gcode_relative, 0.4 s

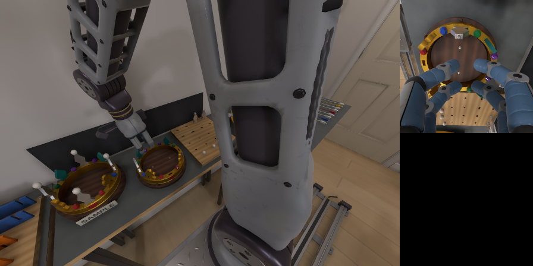R 705 92 127, 3 -14 -99, 99 10 1, 19, tips 18 -17 147, 18 19 147, -18 15 146, -18 -15 146. Camera 301 139 487, 60 -46 -65, -61 -79 0

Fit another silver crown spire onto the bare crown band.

G91 G1 X48.7 Y-102.4 Z-3.6 A-0.6 B0.1 C25.9 S16.6
M100 (index) 0.0 -1.1 0.1
M100 (middle) 0.0 1.1 1.0
